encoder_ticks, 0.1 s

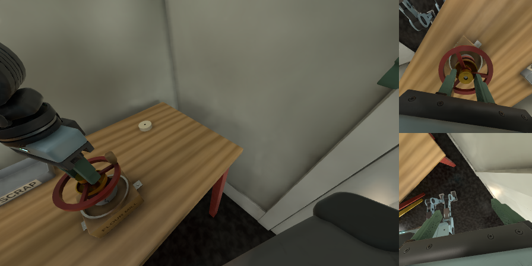R joints 56 130 11 112 -40 104 -156, 299 -399 344, 0 0 -100, 0 -100 0, 110. L joints 134 38 -79 114 -76 102 -139, 446 147 158, 0 0 -100, 60 80 0, 40. Torso joints 305. Base. Camera 223 -29 411, 69 -26 -68, -35 -93 0
2683,3532,2174,3320,1596,3234,276,110,3568,2478,1148,3340,1189,3212,468,40,305,0,0,2048

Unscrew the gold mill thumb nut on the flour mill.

2684,3533,2175,3317,1597,3237,275,110,3610,2482,1103,3339,1209,3181,534,23,304,0,0,2048
